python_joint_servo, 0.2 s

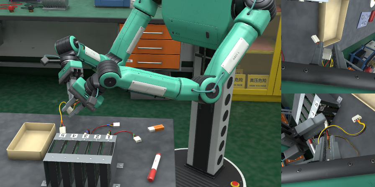R joints 29 13 -8 98 -132 83 32, 690 -162 1014, 48 59 -65, -3 -73 -69, 10. L joints 48 -6 -33 67 -141 70 64, 745 -128 992, 35 -60 -72, 33 -64 69, 21. Torso joints 729. Camera 1448 716 1607, -71 -54 -45, -61 79 1
right.servo_j([0.503, 0.232, -0.133, 1.715, -2.303, 1.455, 0.564])
right.gripper.move(0.010)
left.servo_j([0.830, -0.108, -0.578, 1.174, -2.462, 1.215, 1.109])
left.gripper.move(0.021)
torso.move(0.729)

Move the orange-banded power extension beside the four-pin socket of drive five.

right.servo_j([0.493, 0.226, -0.134, 1.712, -2.304, 1.436, 0.557])
left.gripper.move(0.000)
